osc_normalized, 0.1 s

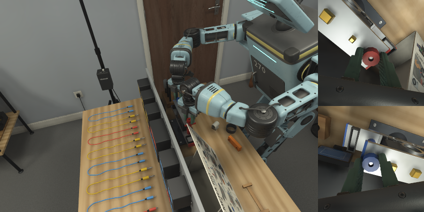R 535 -113 178, 0 0 -100, -51 86 0, 27. L 536 57 177, 1 -1 -100, -53 84 -1, 28. Base. Camera 790 719 937, -12 -73 -68, -96 25 -9

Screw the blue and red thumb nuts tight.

[0.000, 0.000, 0.000, 0.000, 0.000, -0.342, 0.56, 0.000, 0.000, 0.000, 0.004, 0.001, -0.315, 0.59, 0.000, 0.000, 0.000]
